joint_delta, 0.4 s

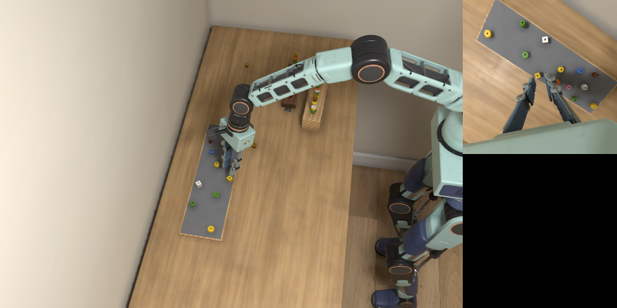R joints -9 58 -3 66 13 48 -48, 695 119 76, 13 14 -98, 73 -68 0, 24. Torso joints 439. Base. Camera 483 1000 1468, 13 -55 -83, -98 -18 -3

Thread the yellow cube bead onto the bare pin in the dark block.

R496530511452487527472500
